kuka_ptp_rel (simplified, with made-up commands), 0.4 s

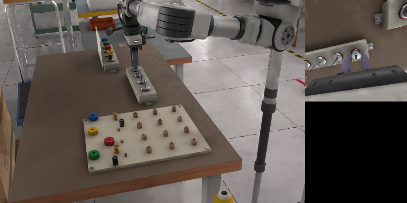R joints -17 104 91 105 77 86 94, 632 -290 49, -1 0 -100, -3 -100 0, 26. Torso joints 585. Base. Camera 862 936 527, -21 -86 -46, -97 25 -4

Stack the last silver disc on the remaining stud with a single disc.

PTP_REL {A1 0.06, A2 -0.45, A3 0.64, A4 0.18, A5 0.60, A6 -0.49, A7 -0.12}
GRIP(41.4)
